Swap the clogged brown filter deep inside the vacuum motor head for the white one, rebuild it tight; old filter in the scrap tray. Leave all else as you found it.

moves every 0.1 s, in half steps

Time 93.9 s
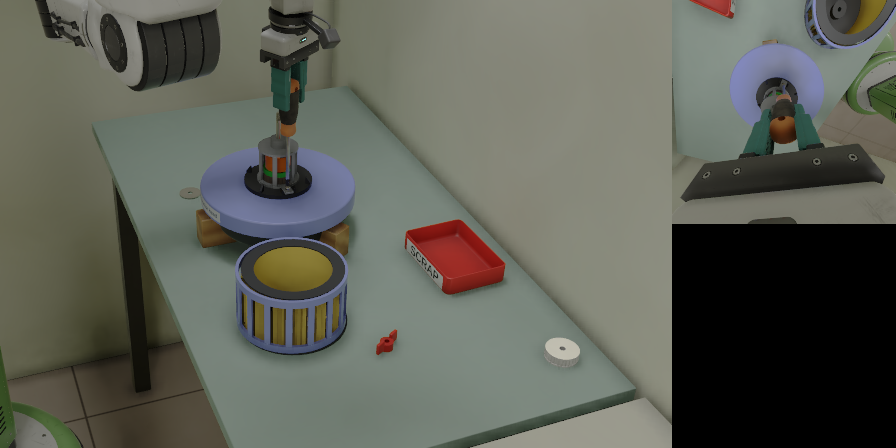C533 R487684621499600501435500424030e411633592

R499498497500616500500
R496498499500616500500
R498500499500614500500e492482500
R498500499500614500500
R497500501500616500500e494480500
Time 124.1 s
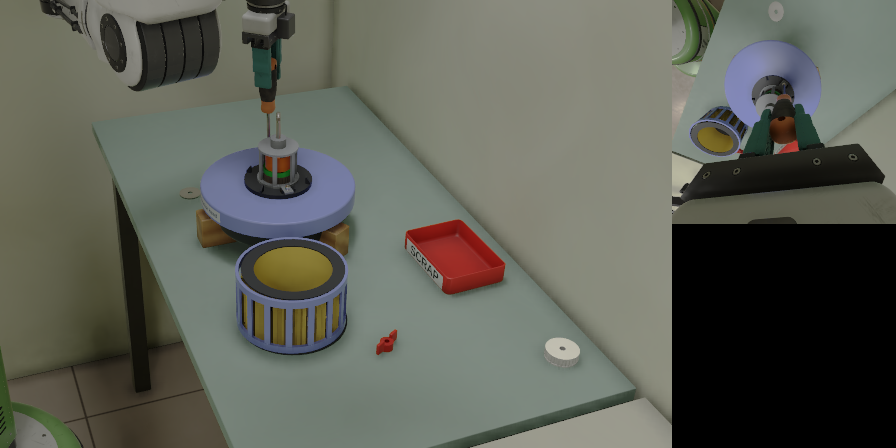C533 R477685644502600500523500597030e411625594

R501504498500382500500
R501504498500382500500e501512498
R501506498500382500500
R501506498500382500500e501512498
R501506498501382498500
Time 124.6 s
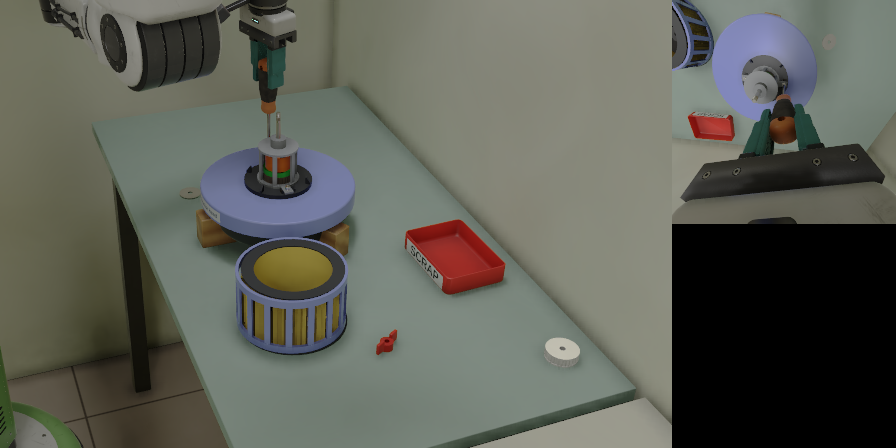C533 R477685643501600502426499567030e411628593

R500506500501382498500
R502506501500382500500e506514500
R502506501500382500500
R502506501500382500500
R500506500501382498500e505520497
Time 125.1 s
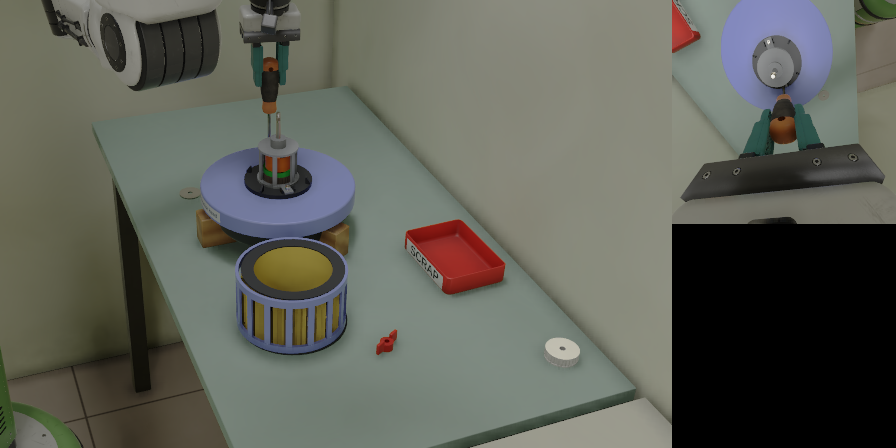C533 R478685643499600502406500467030e412632593

R499506502501382498500
R499506502500384500500e507518498
R501506503500384500500
R499506502500382500500e509520499
R499506502500382500500
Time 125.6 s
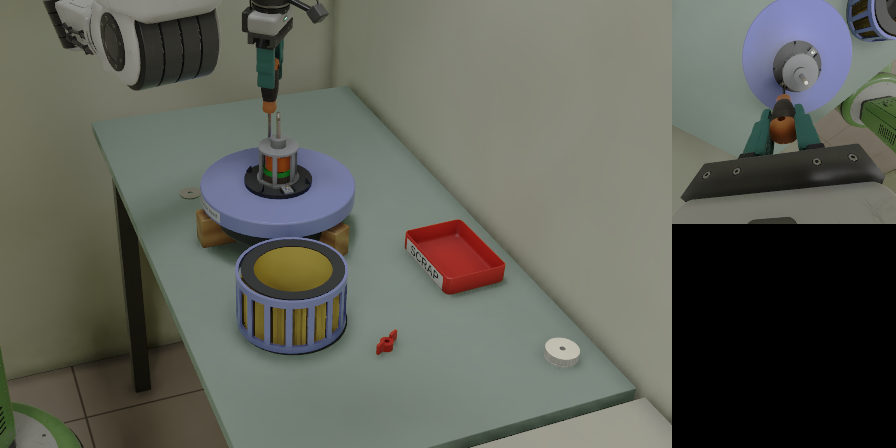C533 R478685644498600500483500401030e414636593

R499506502500390500500
R500506500502428501500e503514497
hold
R498506499500494500500
hold
hold
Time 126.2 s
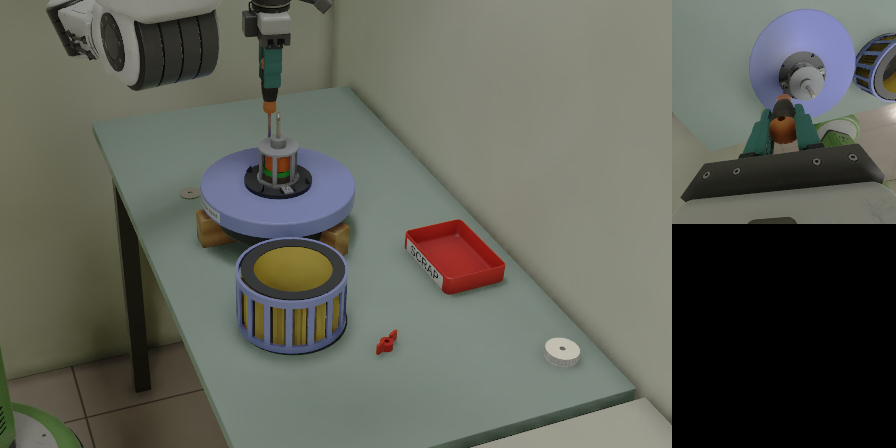C533 R478685644499600500525500403030e415639593

R500498500
R500492500500506500500
R500490500500546500500
R500494500500590500500e493482502
R501498498500612500500
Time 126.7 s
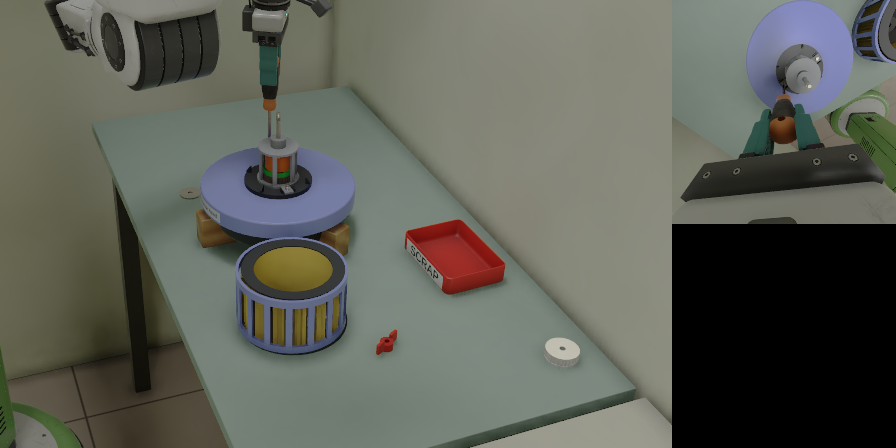C533 R478684644498600500481500402030e415637593

R499500497500614500500e489478501
R498500499500614500500
R498500499500616500500e491480501
R499500497500616500500
R499498497500616500500
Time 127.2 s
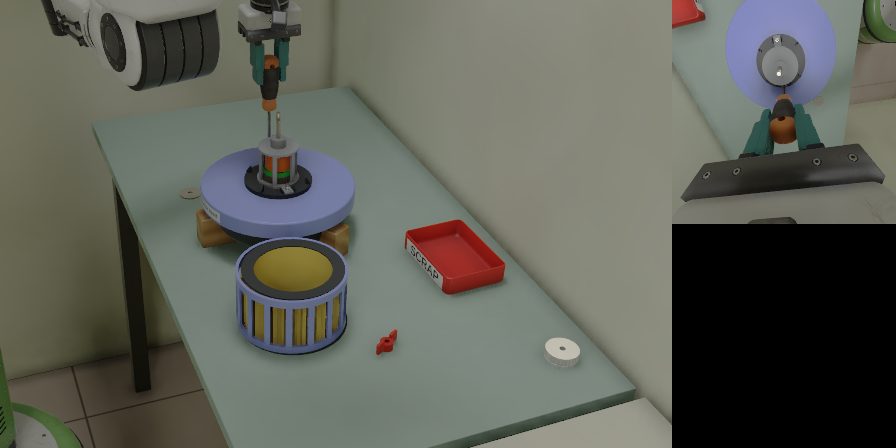C533 R478684643500600502405500470030e412632593

R498500499500614500500e492484500
R498500499500614500500
R497498501500616500500e494484500
R500500500500616500500
R497498501500616500500e496484501
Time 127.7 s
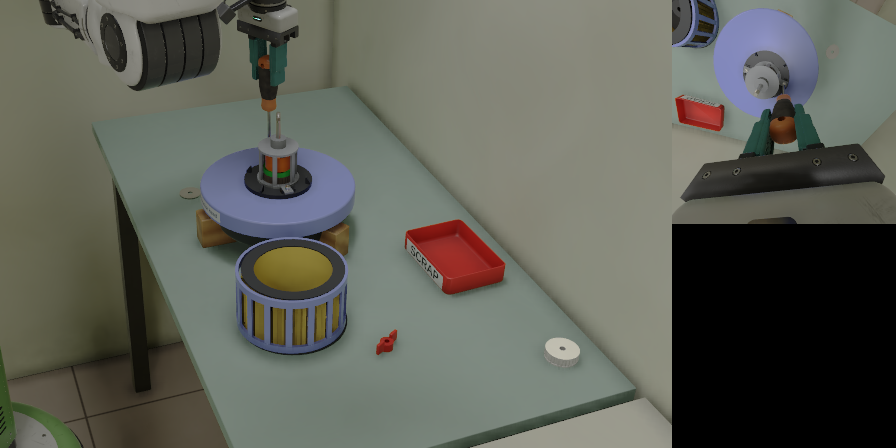C533 R477684643501600501428500569030e411629593

R497500501500616500500
R499498502500614500500
R500500500500614500500e499488502
R499500502500616500500
R499500502500616500500e499486502
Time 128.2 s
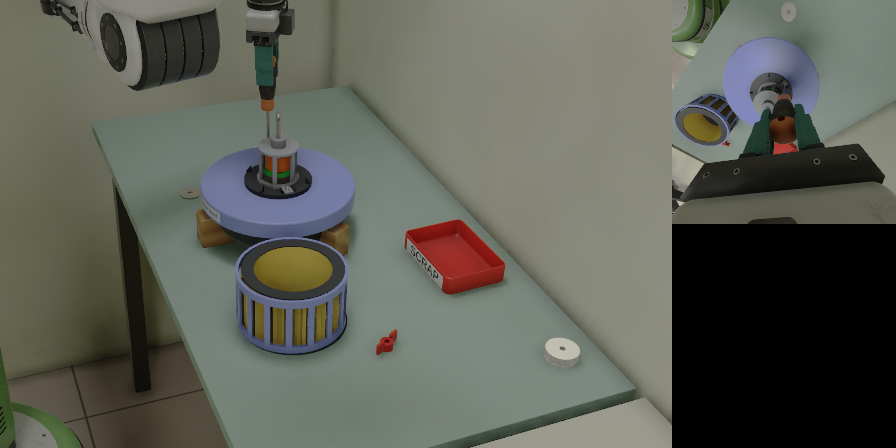C533 R477684644501600499526500597030e411625594

R501498503500616500500
R499498502501616498500
R500500500501616498500e501490503
R500500500502606501500
R502506501502568501500
